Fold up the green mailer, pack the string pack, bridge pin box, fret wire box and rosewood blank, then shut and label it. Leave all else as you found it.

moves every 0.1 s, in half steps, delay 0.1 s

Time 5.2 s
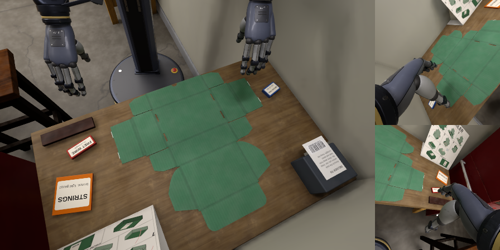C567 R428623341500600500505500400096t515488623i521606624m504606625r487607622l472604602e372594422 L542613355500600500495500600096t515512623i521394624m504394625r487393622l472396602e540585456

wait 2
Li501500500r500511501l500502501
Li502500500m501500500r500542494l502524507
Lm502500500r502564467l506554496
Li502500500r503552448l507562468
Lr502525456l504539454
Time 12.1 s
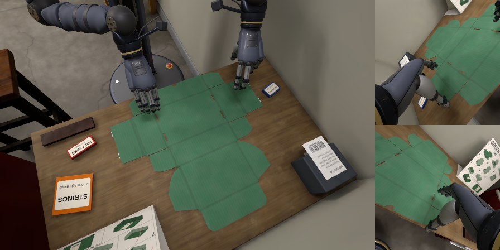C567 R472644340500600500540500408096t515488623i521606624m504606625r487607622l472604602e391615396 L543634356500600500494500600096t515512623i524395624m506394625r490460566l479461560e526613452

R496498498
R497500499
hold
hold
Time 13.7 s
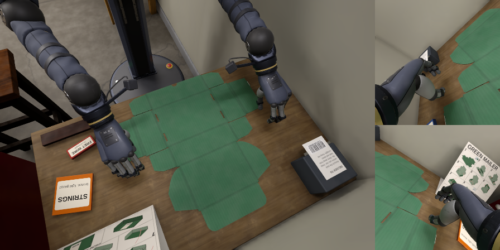C567 R467641284523596485541477412049t515514624i521578625m504580625r488579622l472582610e390603371 L568645325520597483460524588043t516480624i523423625m506422625r490460566l479461559e530606433

R502514479t500512498i500494499m500495499 L501522494
R503526483t499495501i500503501m500500501 L501510497i500499500
R506536488
R507540493
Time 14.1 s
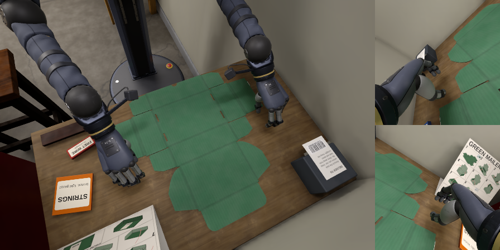C567 R468645279523596485541476412040t515521624i521575625m504577625r488579622l472580610e393601368 L568650323520597483460524588047t515484625i523422625m506422625r490460566l478461560e529606431

R506526498
R502508499
hold
hold
R500506500 L498506501
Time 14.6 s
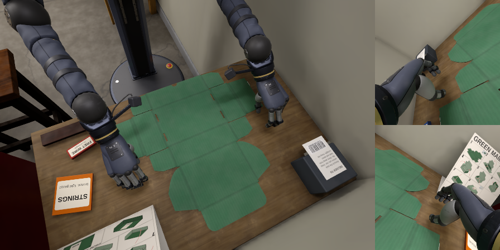C567 R469650278523596485541476412047t515516624i521577626m504578626r488579622l472580610e396601368 L568650323520597483460524588047t515484625i524422625m506422625r490460566l478461560e529606431

R500514500 L500514500e508498502
R500518500 L500518500e514496503
R500518500 L503518501e511496502
R500516500 L500518500e503498501
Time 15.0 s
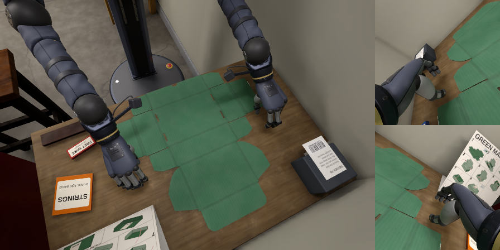C567 R469652278523596485541476412047t515516624i521577626m504578626r488579622l472580610e397601368 L568652323520597483460524588047t515484625i524422625m506422625r490460566l478461560e531605431

R500516500 L498518501e499498498
R500516500 L497516499
R500516500 L500516500
R500512500 L500512500
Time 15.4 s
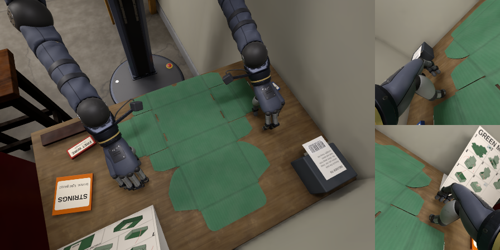C567 R469656278523596485541476412047t515516624i521577626m504578626r488579622l472580610e398600368 L568656323520596483460524588047t514484625i524422625m506422625r490460566l478461560e531605431

Lt501500500
hold
Rt501499500
Lt502501500
